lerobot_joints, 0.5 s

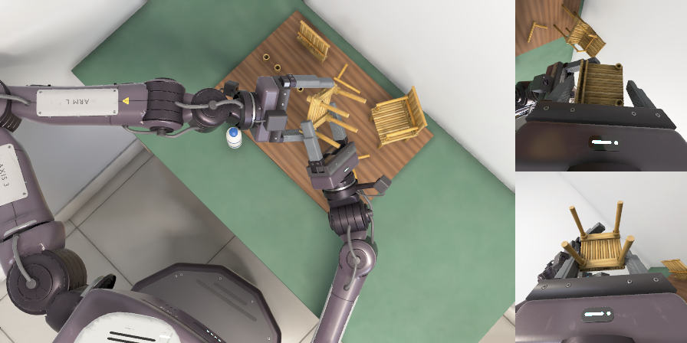R joints 10 6 -12 102 -34 17 -115, 566 15 233, 51 71 49, 78 -14 -61, 80. L joints 98 58 -98 118 -14 -8 45, 575 23 248, 61 -74 -29, 63 23 74, 98. Torso joints 626. Base. Camera 234 -62 1330, 17 10 -98, 55 -84 0
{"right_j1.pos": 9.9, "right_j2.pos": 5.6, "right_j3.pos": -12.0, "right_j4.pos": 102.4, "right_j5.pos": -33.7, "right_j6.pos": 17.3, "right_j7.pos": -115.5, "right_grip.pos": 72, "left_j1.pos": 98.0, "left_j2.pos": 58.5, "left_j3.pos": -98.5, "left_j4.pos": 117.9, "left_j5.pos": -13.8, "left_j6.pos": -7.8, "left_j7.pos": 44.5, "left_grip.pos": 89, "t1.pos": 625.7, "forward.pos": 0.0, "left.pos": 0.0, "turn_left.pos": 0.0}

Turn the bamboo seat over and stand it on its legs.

{"right_j1.pos": 9.8, "right_j2.pos": 5.6, "right_j3.pos": -12.0, "right_j4.pos": 102.5, "right_j5.pos": -33.6, "right_j6.pos": 17.1, "right_j7.pos": -115.3, "right_grip.pos": 91, "left_j1.pos": 98.1, "left_j2.pos": 58.5, "left_j3.pos": -98.4, "left_j4.pos": 117.9, "left_j5.pos": -13.8, "left_j6.pos": -7.7, "left_j7.pos": 44.6, "left_grip.pos": 65, "t1.pos": 625.8, "forward.pos": 0.0, "left.pos": 0.0, "turn_left.pos": 0.0}
